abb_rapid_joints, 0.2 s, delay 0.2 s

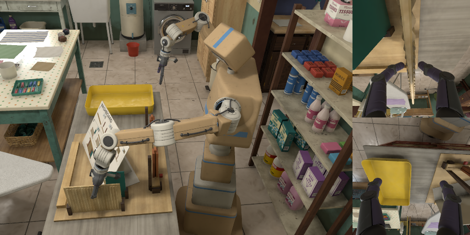R joints 136 40 -124 108 -68 22 50, 423 -298 298, 19 6 -98, -26 97 0, 126, tips 0 -74 146, 0 74 147. L joints 99 37 -125 41 -56 19 27, 564 516 156, 30 8 -95, -25 97 0, 30, tips 0 23 146, 0 -23 146. Torso joints 592. Base. Camera 145 1245 1173, 8 -79 -61, -99 -14 4
T_ROB_R: MoveAbsJ [135.5,40.1,-124.5,107.6,-68.5,22.2,49.6], vmax, fine, tool0;
T_ROB_R: g_MoveTo 126.1;
T_ROB_R: Set_thumb [0.0,-74.4,146.1];
T_ROB_R: Set_index [0.0,73.7,146.7];
T_ROB_L: MoveAbsJ [98.7,37.2,-124.7,40.6,-56.4,19.3,27.0], vmax, fine, tool0;
T_ROB_L: g_MoveTo 29.6;
T_ROB_L: Set_thumb [0.0,23.5,145.6];
T_ROB_L: Set_index [0.0,-22.8,146.4];
Set_torso [591.6];
Set_base [0.0,0.0,0.0];

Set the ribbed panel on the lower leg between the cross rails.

T_ROB_R: Set_index [0.0,73.6,146.8];
T_ROB_L: MoveAbsJ [98.9,37.6,-124.4,41.4,-56.4,18.8,27.2], vmax, fine, tool0;
T_ROB_L: g_MoveTo 18.3;
T_ROB_L: Set_thumb [0.0,17.6,145.6];
T_ROB_L: Set_index [0.0,-16.2,146.4];
